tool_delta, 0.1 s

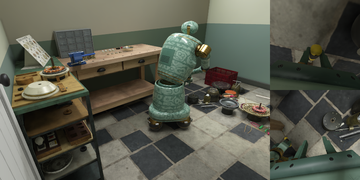R 664 917 2075, -1 95 31, 100 0 1, 51. L 415 1132 2059, -12 98 17, -83 0 -55, 32. Base. Camera 1237, -2 42 91, 100 5 0

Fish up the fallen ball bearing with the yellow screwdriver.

R500500500 L499500502500501500490 B500500500
